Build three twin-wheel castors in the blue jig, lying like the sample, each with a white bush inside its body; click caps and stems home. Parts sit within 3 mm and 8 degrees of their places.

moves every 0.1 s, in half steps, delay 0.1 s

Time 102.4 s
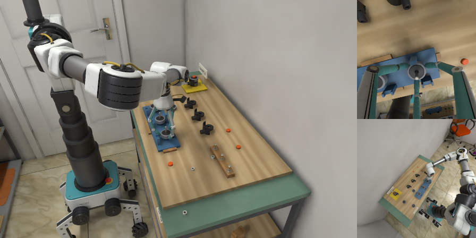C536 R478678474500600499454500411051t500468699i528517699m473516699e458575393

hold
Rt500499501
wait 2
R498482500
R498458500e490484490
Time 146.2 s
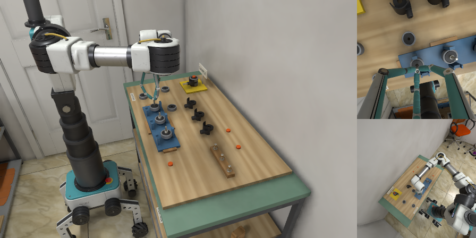C536 R461665529500600500454500411010t500491699i511507699m490506699e482577444

R498512500
R498512500
R496512501
R497512503t500503499i490496496m509496496
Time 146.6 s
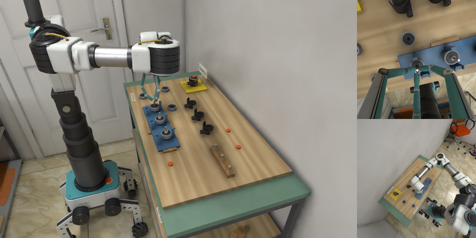C536 R461667529500600500455500411010t500491699i511507699m490506699e482578445

R497512503
R498512502
R498512500
R498512500
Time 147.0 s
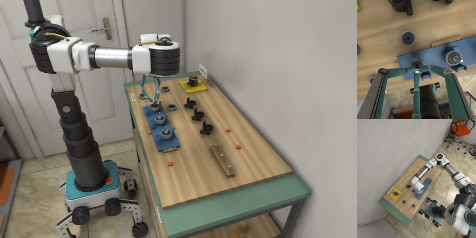C536 R461669529500600500455500411010t500491699i511506699m490506699e482579445

R498512500
R498512500
R498512500
R498510500
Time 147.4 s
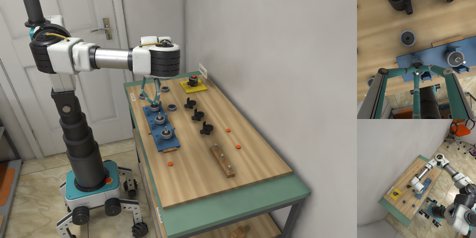C536 R461672529500600500455500411010t500491699i510506699m490506699e482581445

R498510502
R498508502
hold
hold
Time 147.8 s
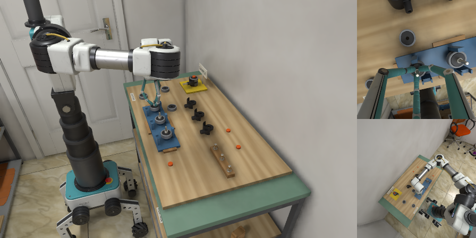C536 R461674529500600500455500411010t500491699i510506699m490506699e482582445

hold
R496498501t500503500i494497498m507498498
Rt500501500i498499499m502499499
Rt500500499i500501500m499500500
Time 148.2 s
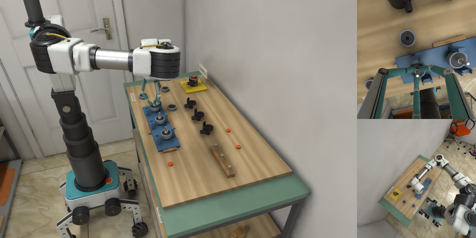C536 R461674529500600500455500411010t500490699i511506699m490506699e482582445

Rt500499499i501501500m499501500
Rt500498500i501501500m499501500
Rt500497500i502501500m498501500
Rt500493500i505502500m495503500
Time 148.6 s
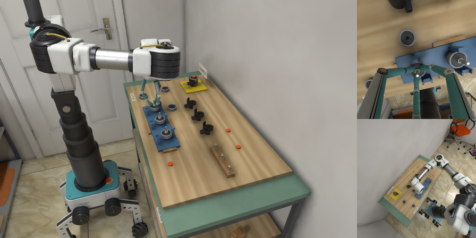C536 R461674529500600500455500411013t500489699i512508699m488507699e482582445

Rt500488500i510505500m490506500
Rt500484501i513507500m487508500
Rt500483500i515509500m485508500
Rt500489500i509505500m491505500
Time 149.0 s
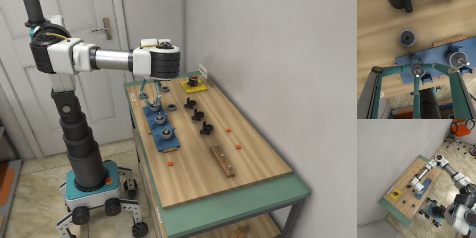C536 R461674529500600500455500411038t500475699i522513699m478513699e482582445

hold
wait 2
R498496500
R498480500
R500458500
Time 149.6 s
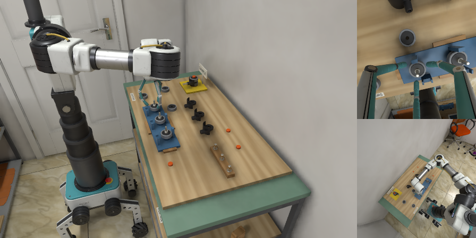C536 R461674529500600500455500411059t500464699i531518699m469518699e482582445

R510434500e498460484
R526422496
R559432489
R590454480
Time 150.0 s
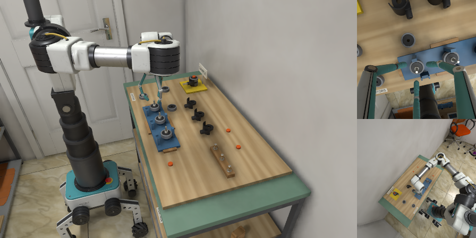C536 R463665529500600500455500411059t500464699i531518699m469518699e482576444

R613476473
R621492471
R621502473
R621510473
